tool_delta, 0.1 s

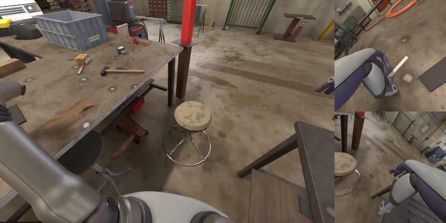R 454 224 242, 0 100 0, 50 0 87, 106, tips 16 -12 136, 28 115 137, 6 116 138, -18 116 134. L -746 470 287, 3 100 2, 69 -3 72, 6, tips 17 -31 113, 25 -71 114, 6 -36 98, -11 -31 88. Camera 503, 0 74 67, 100 0 0

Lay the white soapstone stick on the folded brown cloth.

R500500500500500500500 L512484504503501482501t500500501i500500500m500500500r500500500
